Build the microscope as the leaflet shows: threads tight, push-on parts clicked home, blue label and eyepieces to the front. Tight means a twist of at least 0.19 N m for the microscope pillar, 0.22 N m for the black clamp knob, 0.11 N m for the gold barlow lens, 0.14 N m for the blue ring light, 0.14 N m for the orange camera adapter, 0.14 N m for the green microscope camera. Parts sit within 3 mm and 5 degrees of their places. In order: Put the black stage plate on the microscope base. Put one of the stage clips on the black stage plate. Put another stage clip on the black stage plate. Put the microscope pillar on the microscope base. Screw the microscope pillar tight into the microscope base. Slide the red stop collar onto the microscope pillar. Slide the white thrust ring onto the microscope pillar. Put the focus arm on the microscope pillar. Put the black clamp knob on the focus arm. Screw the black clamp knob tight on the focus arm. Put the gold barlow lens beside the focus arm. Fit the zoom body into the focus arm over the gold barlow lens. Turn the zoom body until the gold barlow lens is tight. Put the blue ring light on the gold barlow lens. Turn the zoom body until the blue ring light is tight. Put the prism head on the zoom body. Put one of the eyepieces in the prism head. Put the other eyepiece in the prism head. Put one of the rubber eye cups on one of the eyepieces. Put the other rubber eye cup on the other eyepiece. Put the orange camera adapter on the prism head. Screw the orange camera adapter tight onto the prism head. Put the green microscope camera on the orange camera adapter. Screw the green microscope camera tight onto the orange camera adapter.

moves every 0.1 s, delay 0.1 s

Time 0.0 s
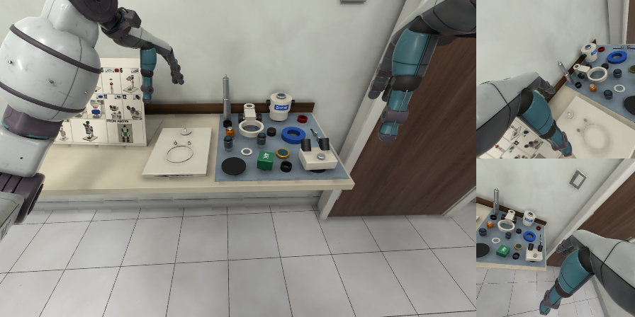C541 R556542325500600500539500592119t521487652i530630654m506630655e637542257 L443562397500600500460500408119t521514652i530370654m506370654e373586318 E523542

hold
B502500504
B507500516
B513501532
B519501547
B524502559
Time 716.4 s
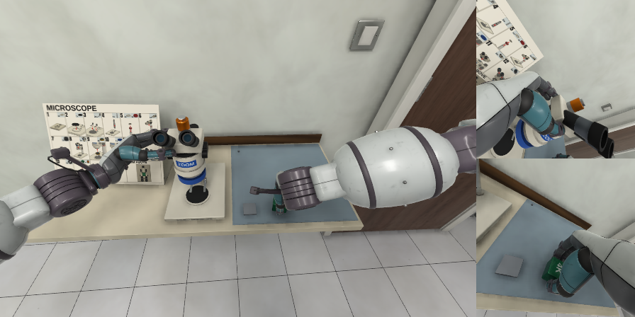C543 R532645349500600500521500598043t522525653i533589655m509589654e629539307 L449591360598500521521487403074t518480656i533389657m509382654e335580232 E497543

R499482500e503490497
R499490500e502496498
R500497501e500497500
hold
R500499500
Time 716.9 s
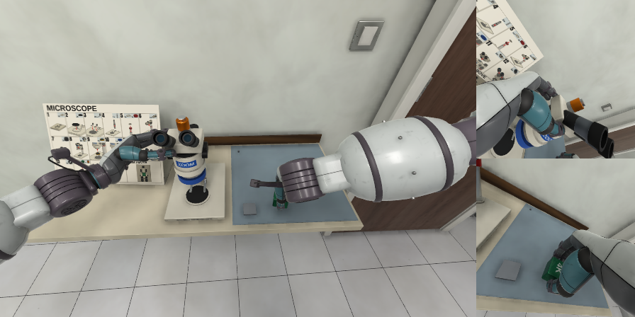C543 R532639349500600500521500598043t522525653i533589655m509589654e629535306 L449591360598500521521487403074t518480656i533389657m509382654e335580232 E497543

hold
hold
R499481501
R498462501500498500500e507478492
R493454503500492500500e506473491
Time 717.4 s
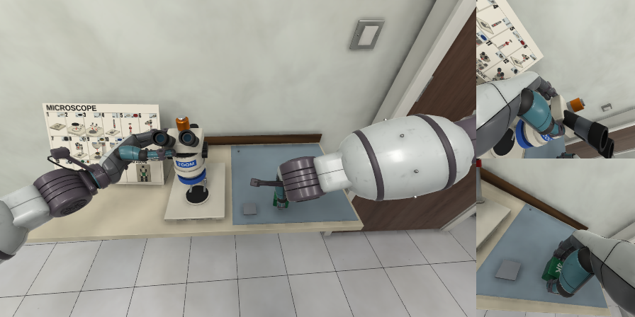C543 R532636349500600500521500598043t522525653i533589655m509589654e630533305 L449591360598500521521487403074t518480656i533389657m509382654e335580232 E497543

R486456505499486500500e506474490 Le501505498
R483459507499483501500e506476490
R483461508499482501500e503477491
R483462508499481501500e503479491
R482462508499481501500e502480492
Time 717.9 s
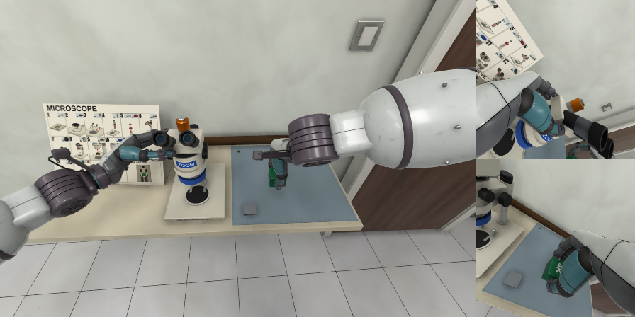C543 R525614352500600500497500600043t522525653i533588655m509589654e633520300 L449591360598500521521487403074t518480656i533389657m509382654e335581232 E497543

R482461508499481501500e500479493
R482462508500481501500e498479494
R482461508500481501500
R482462508499482501500
R482462508499482501500
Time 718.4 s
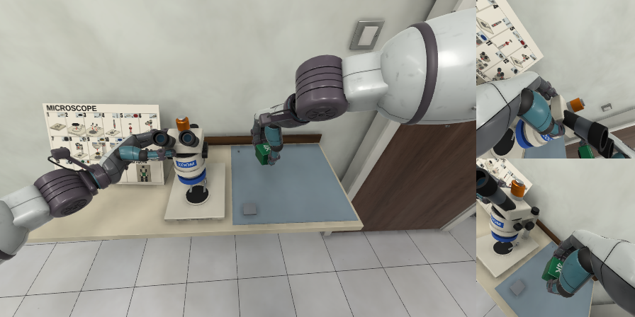C543 R516593356500600499462501592043t522525653i533588655m509589654e633509297 L449591360598500521521487403074t518480656i533389657m509382654e335581232 E497543

R482462508499481501500e494484499
R482462508499481501500e492485501
R481462508499481501500e491490504
R481465508499481501500e489493507
R479467507499481501500
